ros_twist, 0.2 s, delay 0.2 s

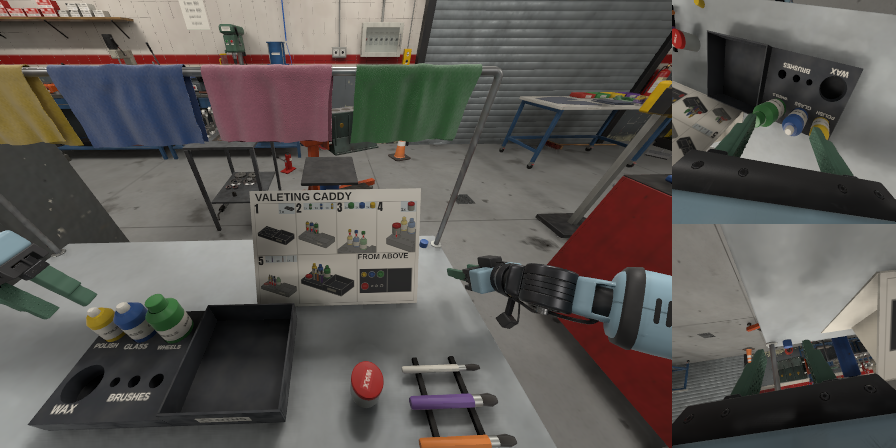R 570 -360 872, 75 12 -65, -17 99 0, 51. L 417 410 1023, 1 -36 -93, 0 93 -36, 75. Base. Camera 195 -5 1336, 79 -4 -62, -5 -100 0

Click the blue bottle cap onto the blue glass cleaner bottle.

right_twist: {linear: {x: 0.146, y: 0.019, z: -0.047}, angular: {x: 0.00, y: 0.00, z: 0.00}}
right_gripper: {position: 0.051}
left_twist: {linear: {x: 0.000, y: 0.000, z: 0.000}, angular: {x: 0.00, y: 0.00, z: 0.00}}
left_gripper: {position: 0.075}
cmd_vel: {linear: {x: 0.000, y: 0.000}, angular: {z: 0.00}}
